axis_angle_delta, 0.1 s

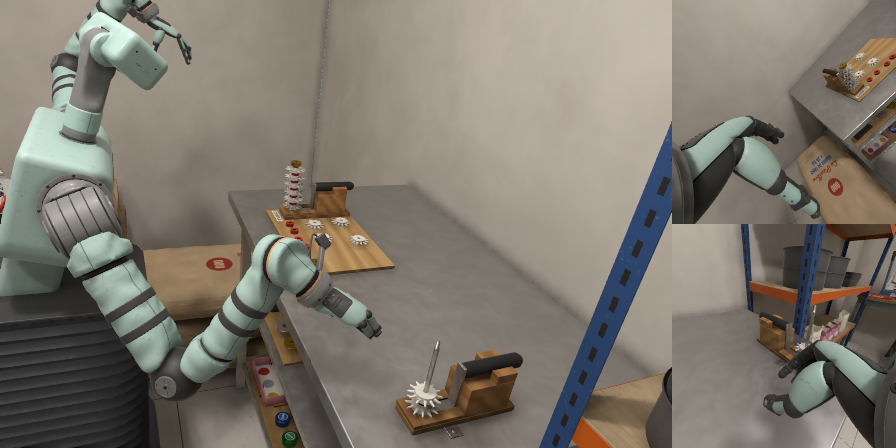R 554 -469 89, 59 24 -77, 39 -92 1, 16, tips 13 19 104, 13 60 105, 5 36 62. L 330 453 374, 0 0 -100, -100 0 0, 81, tips 13 10 103, 18 -89 104, 3 -89 105. Base. Camera 175 -1086 619, 39 82 -43, 92 -38 11

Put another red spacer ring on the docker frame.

right position: 0.3 5.4 -0.3; rotation: 0.01 -0.01 1.00 4.0; gripper: 1.7; thumb: 0.0 0.0 0.0; index: 0.0 0.0 0.0; middle: 0.0 0.0 0.0
left position: 0.0 0.0 0.0
base: 0.0 0.0 0.0
